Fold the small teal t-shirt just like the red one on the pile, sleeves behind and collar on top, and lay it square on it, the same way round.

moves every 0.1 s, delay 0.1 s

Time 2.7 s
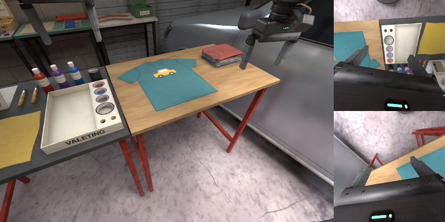C545 R574561360500600500401500483110e602491303 L443538349500600500401500484110e438483285 E491545

hold
R500498500 L500498500
R500494500e500494500 L500494500e500494500
R500488500e500488500 L500489500e499488500
R500482499e501482500 L500482499e497482500
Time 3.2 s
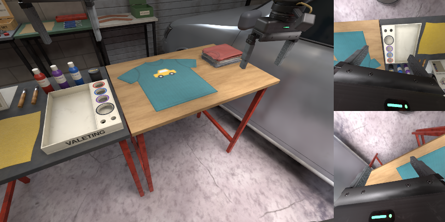C545 R574561360500600500401500484110e602490303 L442538349500600500401500484110e438483285 E491545

R499478499e500479500 L500478499e501479500
R499473500e498475499 L500472500e507476499
R500471500e497474499 L500471500e507476499
R501474500e499475499 L500474500e504476500
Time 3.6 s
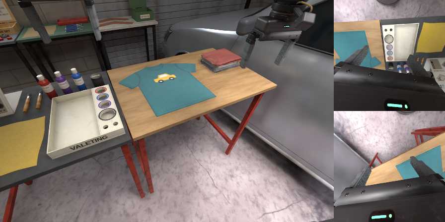C545 R574559360500600500401500484110e601490303 L443537349500600500401500484110e440483285 E491545

R500477500e500477500 L499476500e500477500
R500477500e500477500 L499477500e499477500
R500476500e500477500 L499476500e499477500
R500476500e500477500 L500476500e500476500
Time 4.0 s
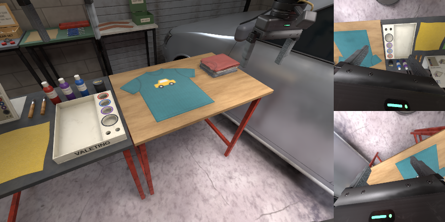C545 R574559360500600500401500484110e601490303 L442537349500600500401500484110e440483285 E491545

R500476500e500477500 L500476500e500476500
R500476500e500476500 L500476500e500476500
R500477499e500476500 L500477500e500476500
R499477499e500476500 L500477500e500476500
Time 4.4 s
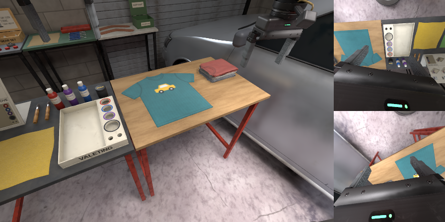C545 R574559360500600500401500484110e601490303 L442537349500600500401500484110e440483285 E491545

R500476500e500477500 L500476500e500476499
R500475500e500476500 L500475500e500476500
R500476500e500476500 L500476500e500476500
R500477500e500477500 L500477500e500477501
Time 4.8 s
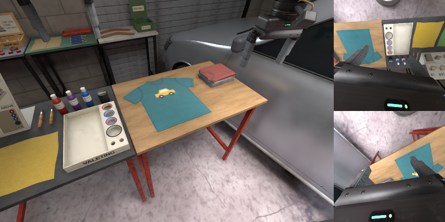C545 R574559360500600500401500484110e601490303 L443537349500600500401500484110e440483285 E491545

R500477500e500477500 L500477500e500477500
R500478500e501478500 L500478500e497477500
R500483499e503480501 L500482500e492478501
R500489499e503486501 L499489499e492484502
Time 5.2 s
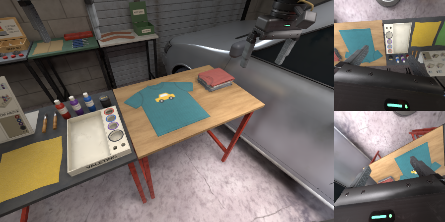C545 R574560360500600500401500484110e602490303 L443537349500600500401500484110e439483285 E491545

R499494500 L500495500e495492501
Le499499500
hold
hold
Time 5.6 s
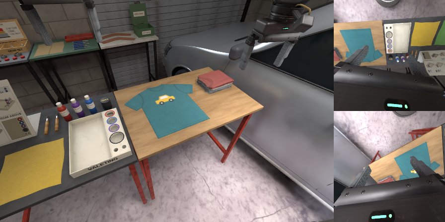C545 R574561360500600500401500483110e602491303 L443539349500600500401500484110e437483285 E491545

hold
hold
L499499499 E492508
R500500500 E471528
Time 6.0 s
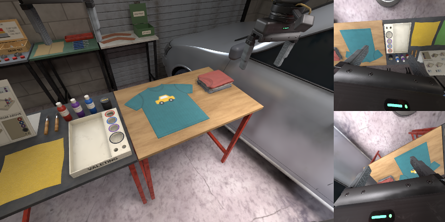C545 R574561360500600500401500483110e602491303 L443538349500600500401500484110e437483285 E491545

E448552
E436563
E447552
hold
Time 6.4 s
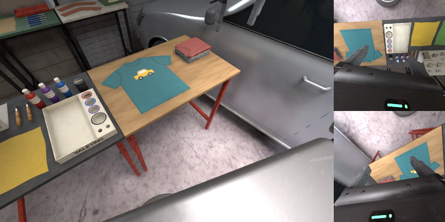C558 R544557375500600500407500462110e583487326 L418534335500600500407500462110e427479272 E478557

hold
L500500500
hold
hold
hold
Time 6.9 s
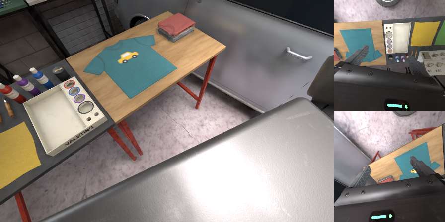C560 R537556378500600500409500458110e579486331 L413533332500600500409500458110e425478269 E475560

R498502497500496500460 L501504498500501500460
R495504495500492500460 L503509496500502500460
R491507492500487500460 L505515494500504500460e475498489
R488509490500484500460 L506518492500505500460e474497486
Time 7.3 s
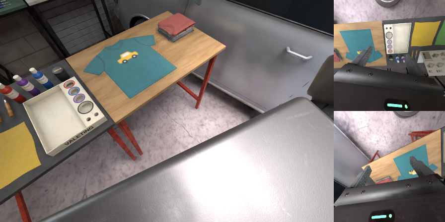C560 R536557377500600500413500452100e579486331 L413536331500600500409500459083e422478268 E475560

R488510488500482500460 L507520491500505500500e475497486
R489511487500482500471 L508520491500505500500e477499488
R488511488500481500500 L509520492500506499500e478502490
R488511489500481500500 L509520492500506499500
